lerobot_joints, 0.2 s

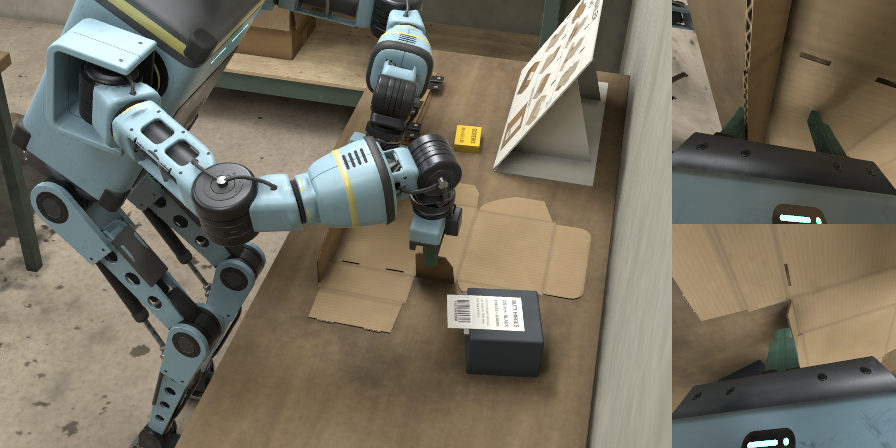R joints 110 35 -70 71 86 -94 31, 627 -241 73, -1 18 -98, -5 98 18, 0. L joints 113 11 -90 90 93 -74 -7, 459 -65 23, -13 -27 -95, 98 7 -16, 71. Torso joints 349. Base. Camera 919 -1526 1119, -27 75 -60, 94 34 0
{"right_j1.pos": 110.0, "right_j2.pos": 34.9, "right_j3.pos": -70.3, "right_j4.pos": 70.5, "right_j5.pos": 85.7, "right_j6.pos": -94.2, "right_j7.pos": 31.1, "right_grip.pos": 0, "left_j1.pos": 113.3, "left_j2.pos": 11.2, "left_j3.pos": -90.5, "left_j4.pos": 90.4, "left_j5.pos": 93.3, "left_j6.pos": -74.1, "left_j7.pos": -7.0, "left_grip.pos": 64, "t1.pos": 348.8, "forward.pos": 0.0, "left.pos": 0.0, "turn_left.pos": 0.0}

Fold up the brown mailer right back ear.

{"right_j1.pos": 108.8, "right_j2.pos": 32.1, "right_j3.pos": -69.1, "right_j4.pos": 71.2, "right_j5.pos": 86.4, "right_j6.pos": -93.0, "right_j7.pos": 33.9, "right_grip.pos": 0, "left_j1.pos": 111.8, "left_j2.pos": 10.7, "left_j3.pos": -90.8, "left_j4.pos": 88.7, "left_j5.pos": 94.4, "left_j6.pos": -74.1, "left_j7.pos": -8.5, "left_grip.pos": 64, "t1.pos": 348.2, "forward.pos": 0.0, "left.pos": -0.1, "turn_left.pos": 0.0}
